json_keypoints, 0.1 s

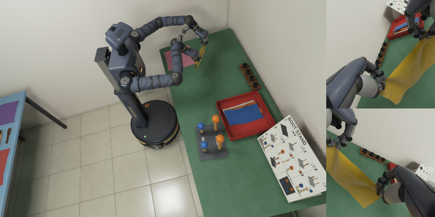R 530 91 219, 13 -6 -99, 97 -20 14, 0, tips 17 48 121, 23 61 125, 6 63 124, -10 43 56, -22 42 51. L 606 251 218, 13 -6 -99, -78 61 -14, 0, tips 15 -42 122, 23 -56 125, 6 -55 124, -10 -43 56, -22 -41 51. Base. Camera 568 -1093 1489, -19 51 -84, 98 2 -21
{"right": {"points": [514.3, 98.1, 337.5, 520.3, 92.7, 217.4, 539.7, 88.7, 220.2], "thumb": [16.7, 48.2, 121.4], "index": [23.2, 61.4, 124.5], "middle": [6.4, 63.3, 123.9], "ring": [-10.1, 42.7, 55.9], "little": [-21.9, 41.6, 50.9]}, "left": {"points": [590.1, 258.7, 336.8, 598.1, 257.1, 216.7, 613.6, 244.9, 219.5], "thumb": [15.4, -42.1, 122.0], "index": [23.1, -56.5, 124.9], "middle": [5.7, -54.8, 123.5], "ring": [-10.4, -43.2, 56.1], "little": [-21.8, -41.4, 50.8]}, "base": [0.0, 0.0, 0.000]}

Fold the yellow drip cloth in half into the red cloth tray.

{"right": {"points": [516.3, 95.3, 336.7, 521.9, 90.1, 216.5, 541.4, 86.1, 219.2], "thumb": [16.6, 55.8, 118.1], "index": [22.4, 56.4, 123.4], "middle": [6.2, 58.8, 122.2], "ring": [-10.6, 42.2, 56.5], "little": [-21.5, 41.6, 50.9]}, "left": {"points": [593.1, 255.5, 336.1, 600.8, 254.7, 216.0, 616.3, 242.4, 218.7], "thumb": [16.5, -51.9, 118.1], "index": [21.9, -50.6, 122.4], "middle": [5.5, -50.9, 122.2], "ring": [-10.1, -43.1, 56.0], "little": [-21.3, -41.2, 51.0]}, "base": [36.0, -1.6, -0.089]}
